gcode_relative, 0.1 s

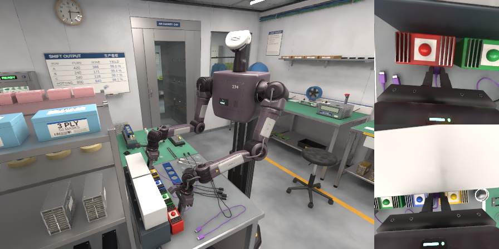R 511 -295 145, 24 -9 -97, -33 -94 1, 16. L 538 11 34, 24 -9 -97, -34 -94 0, 16. Base. Camera 1000 537 790, -66 -66 -36, -70 71 -2

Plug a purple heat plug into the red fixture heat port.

T1 G91 G1 X-3.2 Y0.7 Z0.5 A0.0 B0.0 C0.0 S8.6
T2 G91 G1 X-3.3 Y0.7 Z-0.5 A0.0 B0.0 C0.0 S8.7
M100 (base) 0.3 -0.1 0.0
